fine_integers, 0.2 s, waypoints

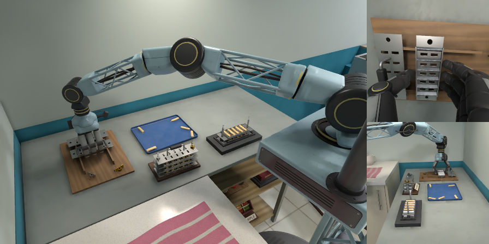R 787 569 870, -1 -1 -100, -100 10 0, 64, tips 0 -45 176, 30 43 178, 0 43 178, -30 43 178. Base. Camera -162 745 1590, 67 -49 -56, -58 -82 1
78674,56941,86965,21034,-23176,80,6420,0,-4465,17583,3034,4254,17810,0,4285,17794,-3034,4264,17773,0,0,0

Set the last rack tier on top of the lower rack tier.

78620,56885,87013,21036,-23174,80,5635,0,-3965,17583,3034,3754,17810,0,3785,17794,-3034,3764,17773,1,0,3
